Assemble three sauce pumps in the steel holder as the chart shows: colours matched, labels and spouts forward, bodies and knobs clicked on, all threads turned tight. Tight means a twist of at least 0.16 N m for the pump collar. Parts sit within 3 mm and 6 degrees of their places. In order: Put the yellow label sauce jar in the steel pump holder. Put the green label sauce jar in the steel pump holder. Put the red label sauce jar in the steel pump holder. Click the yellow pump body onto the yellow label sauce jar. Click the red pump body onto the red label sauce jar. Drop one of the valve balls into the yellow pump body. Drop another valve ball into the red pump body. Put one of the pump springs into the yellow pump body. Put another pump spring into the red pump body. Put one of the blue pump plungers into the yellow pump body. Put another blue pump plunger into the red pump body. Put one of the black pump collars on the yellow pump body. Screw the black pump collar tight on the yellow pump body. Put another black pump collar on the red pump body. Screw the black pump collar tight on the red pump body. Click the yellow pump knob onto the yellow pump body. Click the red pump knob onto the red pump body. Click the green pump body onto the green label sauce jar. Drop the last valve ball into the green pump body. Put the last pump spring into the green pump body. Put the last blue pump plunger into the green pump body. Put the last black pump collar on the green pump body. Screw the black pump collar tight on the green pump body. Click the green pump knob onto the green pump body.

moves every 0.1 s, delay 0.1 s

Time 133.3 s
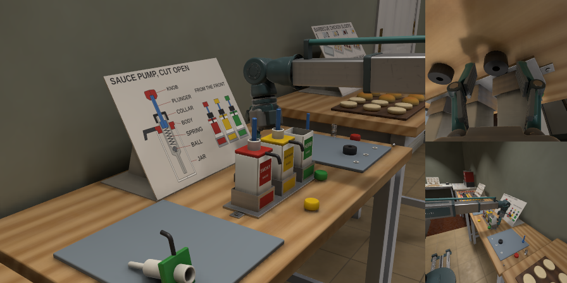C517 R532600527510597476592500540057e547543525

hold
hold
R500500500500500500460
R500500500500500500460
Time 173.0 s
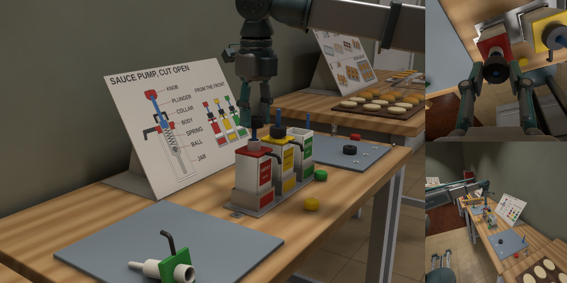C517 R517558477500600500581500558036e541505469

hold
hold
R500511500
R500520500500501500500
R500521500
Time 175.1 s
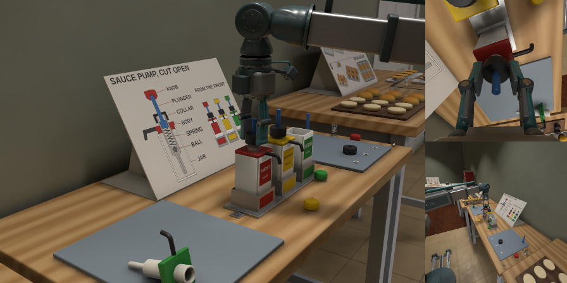C517 R517566477500600500541500409036e541512469

R501501500500567500500
R501501500500567500500
R500501500500567500500
R500502500500568499500
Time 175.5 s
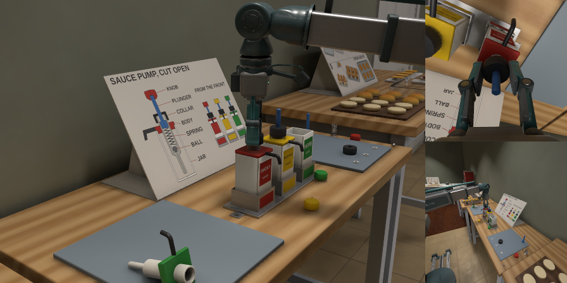C517 R517566477500600500460500408036e541512469

R500501500500567499500
R500501500500567500500
R500501500500567500500
R500501500500568500500
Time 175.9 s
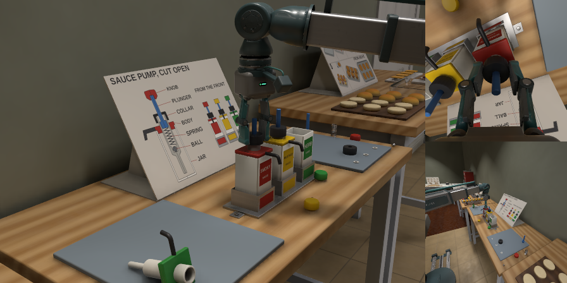C517 R517566477500600500406500467036e541512469

R500501500500568500500
R500501500500567500500
R500501500500567499500
R500501500500567499500
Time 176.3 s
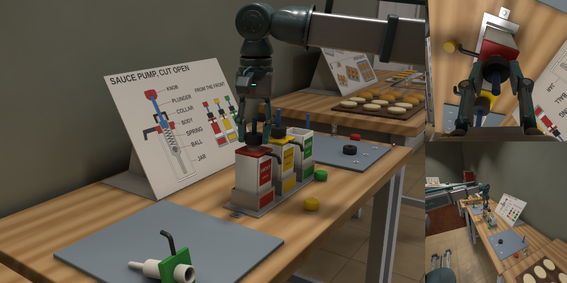C517 R517566477500600500412500547036e541512469

R500501500500564499500
R500501499500545500500
hold
hold
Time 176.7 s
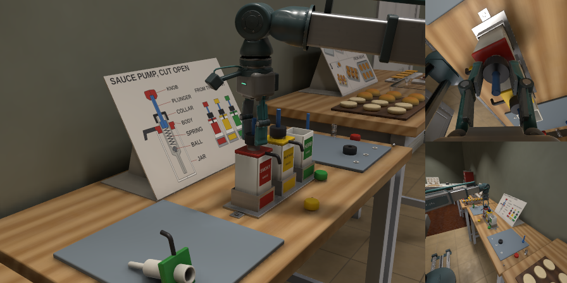C517 R517567477500600500460500592036e541512469

hold
hold
R500501500500501500510
R500501500500500500509
hold
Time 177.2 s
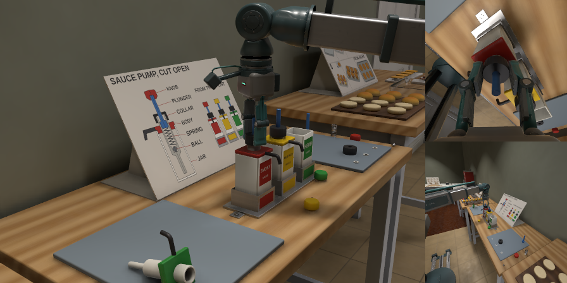C517 R517567477500600500463500593036e541513469

R499501500
hold
hold
R500500500500488500500
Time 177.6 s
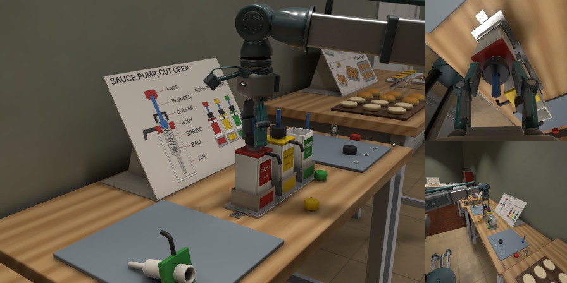C517 R517567477500600500463500593046e541513469

R500500500500466500500
R500499500499447500500
R500499500499437500500
R500500500500434500500
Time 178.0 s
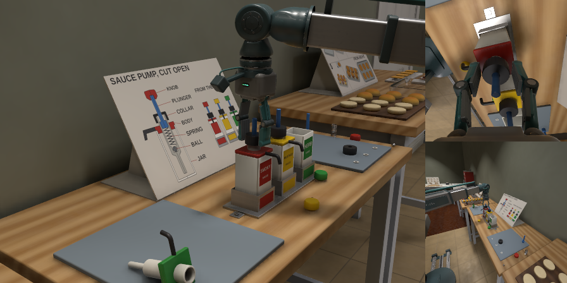C517 R517567477500600499421501561046e541513469

R500500500500434500500
R500500500500434500500
R500500500500434500500
R500500500500433500500
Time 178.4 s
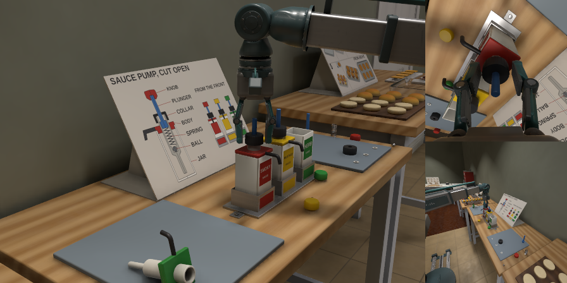C517 R517567477500600500401500483046e541513469

R500500500500433500500
R500500500500433500500
R500500500500434500500
R500500500499434500500
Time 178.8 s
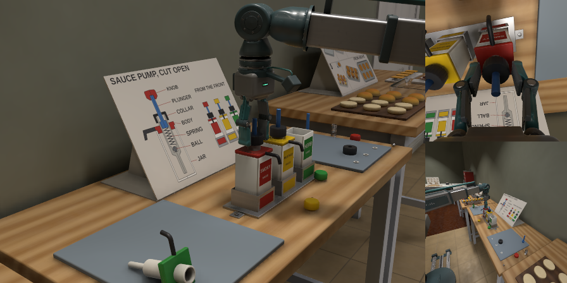C517 R517567477500600500446500416046e541513469

R500500500499434500500
R500500500500433500500
R500500500500433501500
R500500500500433500500
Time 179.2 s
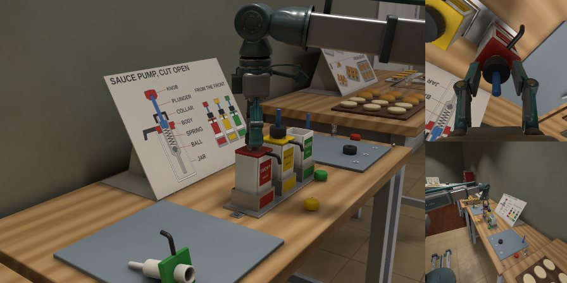C517 R517567477501600500515500401046e540513469

R500500500500434500500
R500500500500434500500
R500499500500434500500
R500499500499433500500
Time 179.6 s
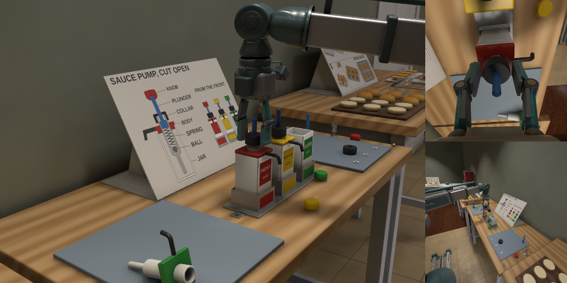C517 R517567477501600500588500452046e540513469

R500500500499433500500
R500500500499433500500
R500500500500434501500
R500500500500446501500
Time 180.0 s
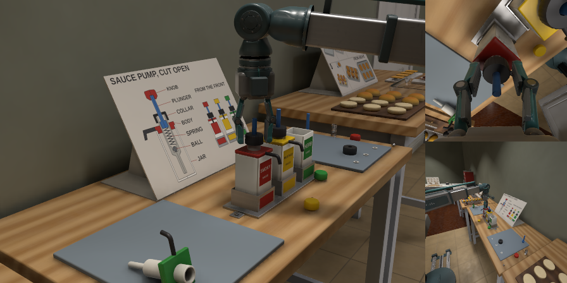C517 R517567477501600499597499523046e540512469

R500500500500468501500
R500500500500487500500
hold
R500500500500500500485
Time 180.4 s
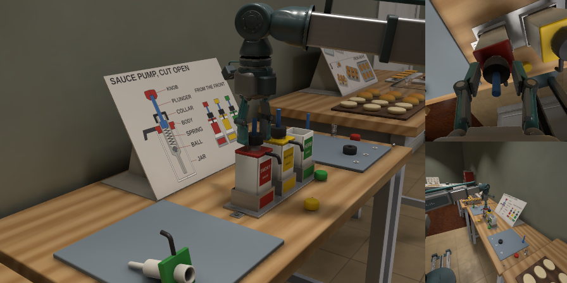C517 R517567477500600500582500558046e541512469

hold
hold
hold
hold
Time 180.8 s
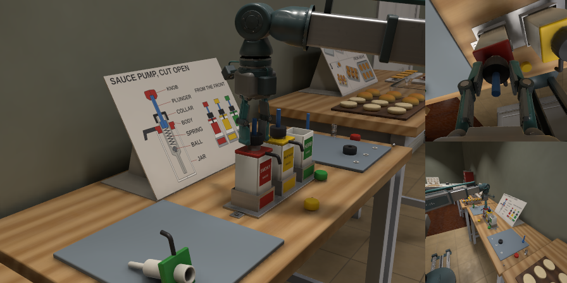C517 R517567477500600500582500558037e541512469

R500500500500500500493
R500500500500512500504
R500500500500534500500
R500500500500554499500
R500500500500563499500
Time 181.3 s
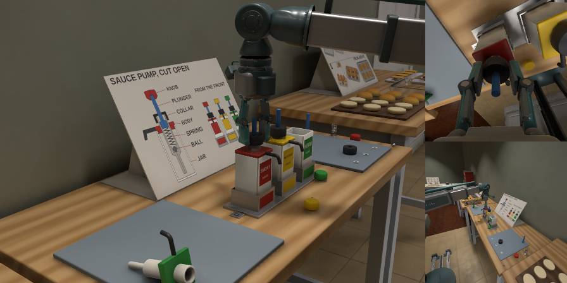C517 R517567477500600499593500536037e541512469

R500500500500566499500
R500500500500566500500
R500500500500567500500
R500500499500567499500
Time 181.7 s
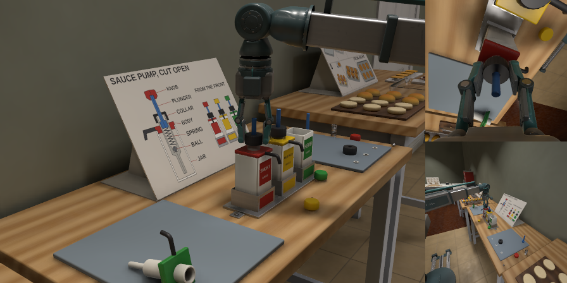C517 R517567477500600499591500457037e541512469

R500500499500567499500
R500500500500566499500
R500501500500566500500
R500501500500567500500
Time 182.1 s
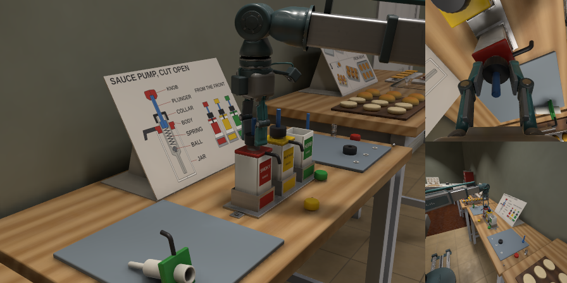C517 R517567477500600500540500408037e541513469

R500500500500567500500
R500500500500567500500
R500500500500566500500
R500500500500566500500
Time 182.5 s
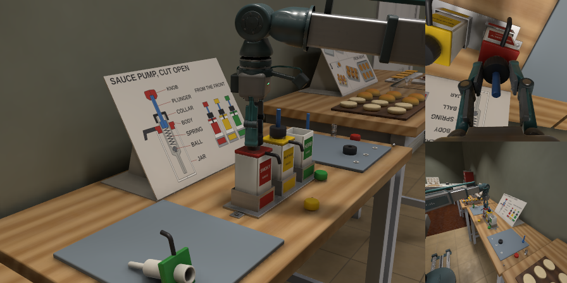C517 R517567477500600500459500409037e541513469

R500500500500567500500
R500500500500567500500
R500500500500567500500
R500500500500566500500
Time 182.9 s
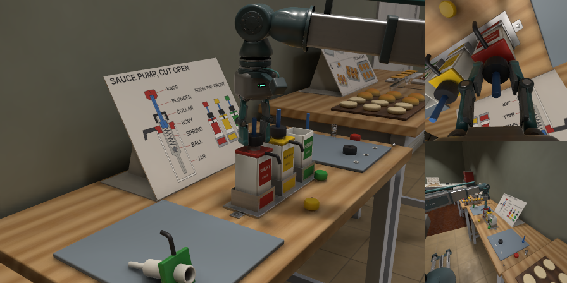C517 R517567477500600500403500478037e541513469

R500500500500567500500
R500500500500567500500
R500500500500567500500
R500500500500566500500
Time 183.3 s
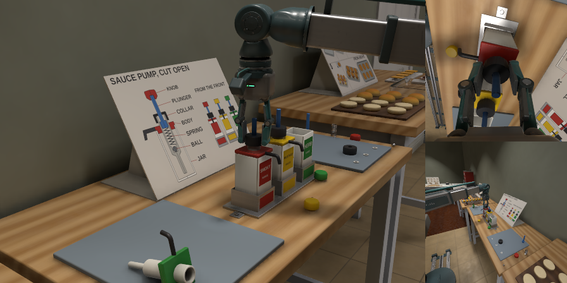C517 R517567477500600500418500557037e541513469

R500500500500554500500
R500500500500532500500
R500500500500513500500
hold
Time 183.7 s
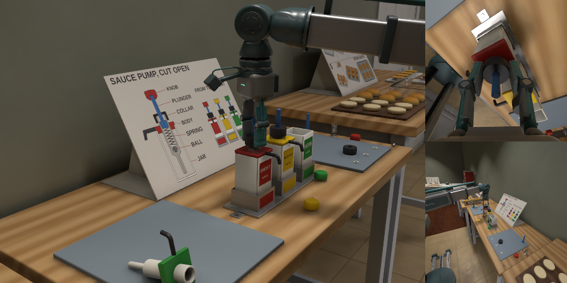C517 R517567477500600500462500592037e541513469

hold
hold
R500500500500500500510
R500500500500500500509
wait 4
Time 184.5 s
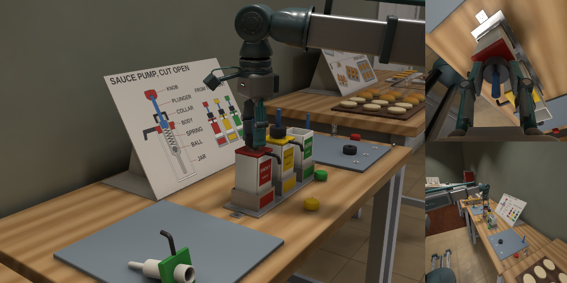C517 R517567477500600500463500593037e541513469

hold
hold
R500500500500488500500
R500500500500466500500
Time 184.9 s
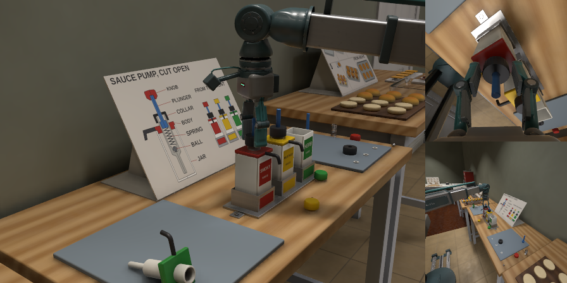C517 R517567477500600500460500592046e541513469

R500500500500447500500
R500500500500437500500
R500500500499434500500
R500500500499433500500
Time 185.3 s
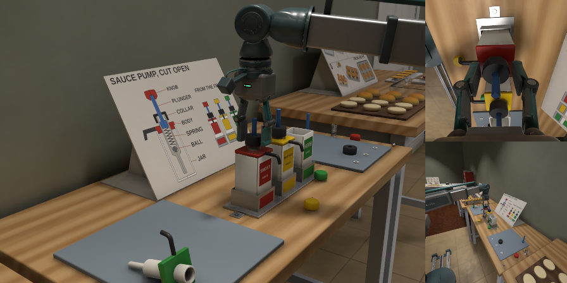C517 R517567477500600500410500543046e541513469

R500500500499433500500
R500500500500433500500
R500500500500434500500
R500500500500434500500
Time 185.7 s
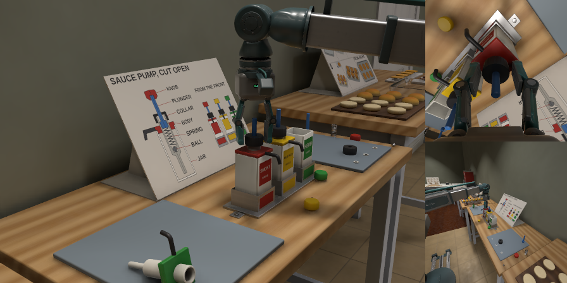C517 R517567477501600500407500463046e540513469

R500500500500434500500
R500500500499433500500
R500500500499433500500
R500500500499433501500
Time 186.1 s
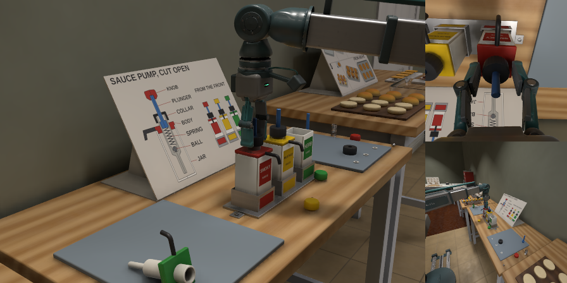C517 R517567477501600499464500407046e540513469

R500500500500434501500
R500500500500434501500
R500500500500434500500
R500500500500433500500
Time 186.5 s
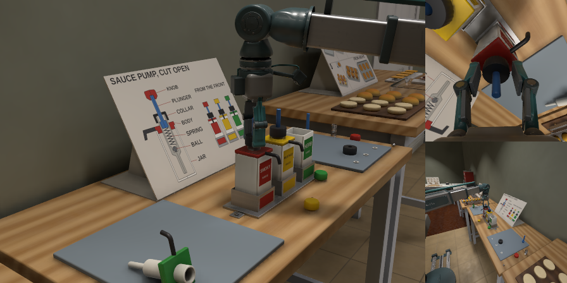C517 R517567477500600499544499410046e541513469

R500500500500433500500
R500500499500433500500
R500500499500434500500
R500500500500434500500
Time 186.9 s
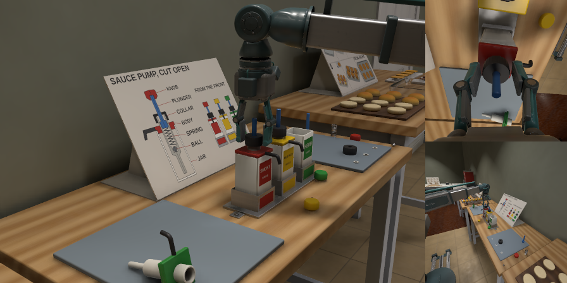C517 R517567477501600500596499472046e540513469

R500500500500434500500
R500500500499433500500
R500500500499446500500
R500500500500468501500
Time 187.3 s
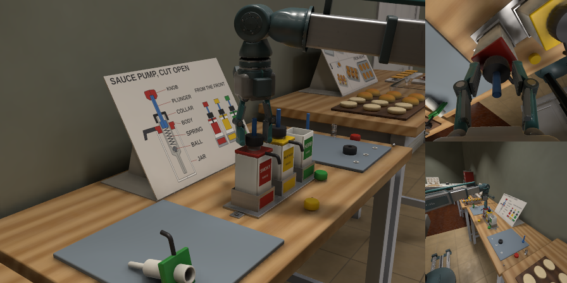C517 R517567476501600500591499541046e540513469

R500500500500487501500
hold
R500500500500500500485
hold
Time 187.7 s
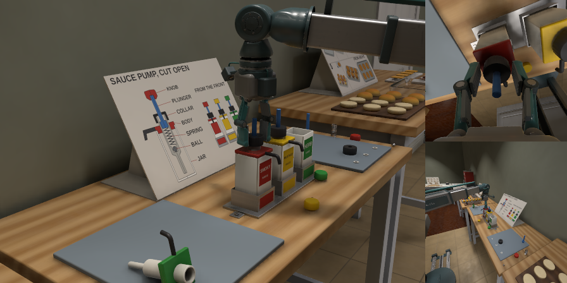C517 R517567477500600500582500558045e541513469

hold
hold
R500500500
hold
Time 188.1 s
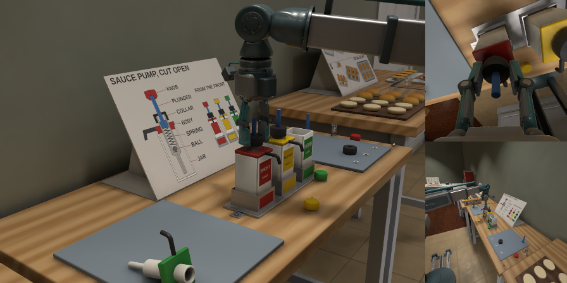C517 R517567477500600500582500558037e541513469

R500500500500512500493
R500500500500534500500
R500500500500554500500
R500500500500563500504
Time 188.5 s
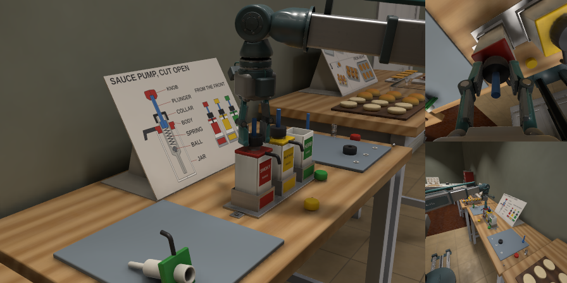C517 R517567477500600500593500536037e541513469

R500500500500566499500
R500500500500566499500
R500500500500567499500
R501500500500567499500
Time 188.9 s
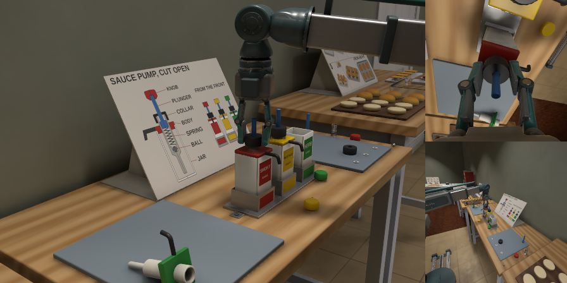C517 R517567477500600500586500448037e541513469

R501500500500567499500
R501500500500566499500
R500500500500566500500
R500500499500567500500
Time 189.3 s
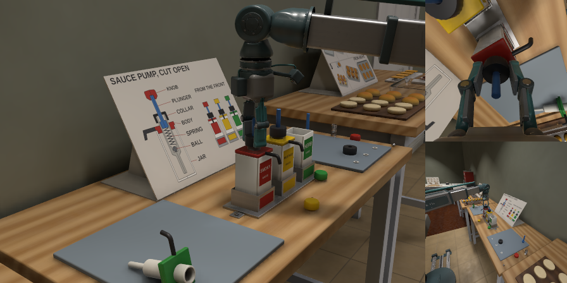C517 R517567477500600500520500402037e541513469

R500500499500567500500
R500500500500567500500
R500500500499566500500
R500500500499566500500
